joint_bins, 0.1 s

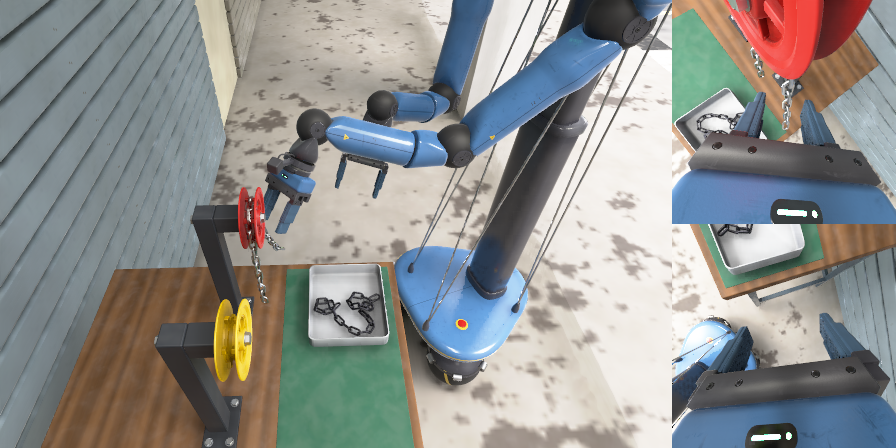R joints -26 5 110 3 -89 141, 495 3 180, 37 24 -89, 86 -44 24, 94. L joints -15 38 71 -24 -80 -141, 749 133 265, 55 27 -79, 44 -90 0, 50. Torso joints 777. Camera 842 795 930, -24 -65 -72, -94 34 0

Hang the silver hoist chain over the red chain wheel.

128 128 128 128 128 128 255 126 119 143 127 122 127 137 128
